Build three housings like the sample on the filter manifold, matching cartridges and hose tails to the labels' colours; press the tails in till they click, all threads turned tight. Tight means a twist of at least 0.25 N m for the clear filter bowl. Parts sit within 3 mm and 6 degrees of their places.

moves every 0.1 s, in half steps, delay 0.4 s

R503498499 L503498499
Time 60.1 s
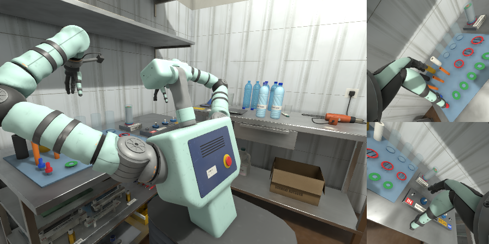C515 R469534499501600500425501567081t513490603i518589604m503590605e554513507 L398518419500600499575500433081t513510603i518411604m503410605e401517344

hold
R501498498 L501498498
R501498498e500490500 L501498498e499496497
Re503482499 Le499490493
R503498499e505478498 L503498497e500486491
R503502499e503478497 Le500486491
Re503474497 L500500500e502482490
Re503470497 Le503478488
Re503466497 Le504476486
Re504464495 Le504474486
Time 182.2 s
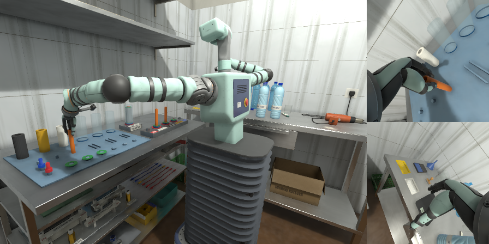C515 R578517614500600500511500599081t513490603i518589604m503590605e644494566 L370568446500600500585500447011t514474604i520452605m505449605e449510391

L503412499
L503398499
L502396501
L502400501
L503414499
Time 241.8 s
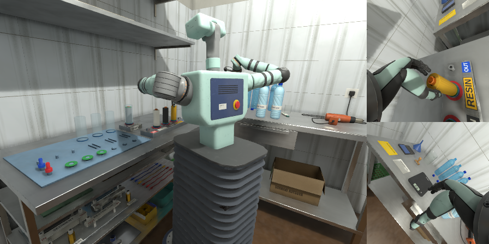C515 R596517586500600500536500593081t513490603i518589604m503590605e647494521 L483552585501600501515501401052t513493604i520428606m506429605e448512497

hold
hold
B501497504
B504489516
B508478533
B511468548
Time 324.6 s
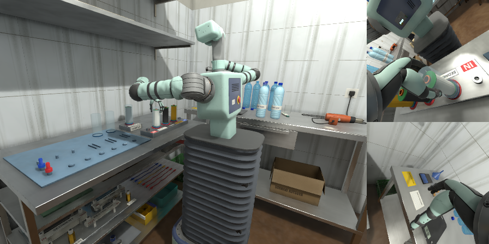C515 R561517630500600500501500600081t513490603i518589604m503590605e631494588 L456558541500600501402500522051t515493605i520429605m506429605e443521477

Lt499501500i500498500m500498500
Lt499502500i500497500m500497500
L502496496497484501500t499507500i499493500m500493500
L502496496497444501500t498506500i499495500m500495500
L500496496500410500500t498503500
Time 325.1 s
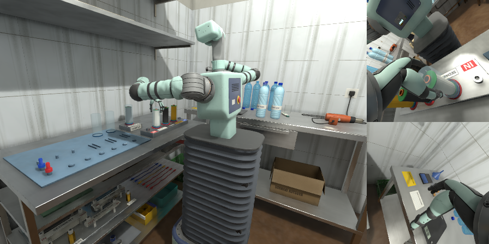C515 R561518630500600500501500600081t513490603i518589604m503590605e631494588 L456558541500600501403500523056t515495605i521427605m506428605e443521478

L500496496503396499500e480542417
L500498496503396499500
L499498497500396500500t500499500
L501496498500396500500
L503496499503398499500e493498442
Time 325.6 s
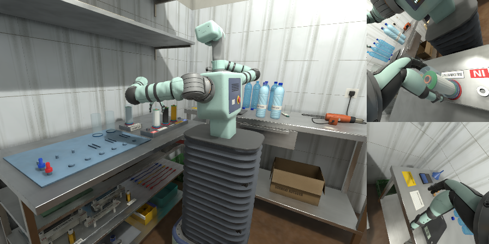C515 R561517630500600500501500600081t513490603i518589604m503590605e631494588 L457558541500600499406499466067t513501605i520422605m506422605e439527465

L502496496503398499500
L502498496501398498500e495482481
L501498498500398500500
L501496498500396500500
L501496498502396501500
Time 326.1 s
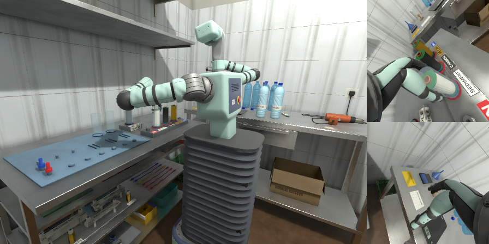C515 R561517630500600500501500600081t513490603i518589604m503590605e631494588 L456558541500600499476499403066t513500605i520422605m506422605e436527448

L500496500502396501500
L500496500500396500500
L501496498500396500500
L501496498499412502500
L499496497499452502500
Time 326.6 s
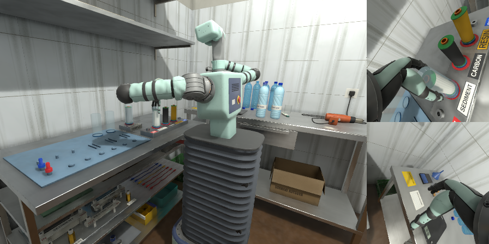C515 R561517630500600500501500600081t513490603i518589604m503590605e631493588 L457558541501600500567500426066t513500605i520422605m506422605e436518457

hold
hold
hold
hold
L503496499t500499500i500501500m500501500
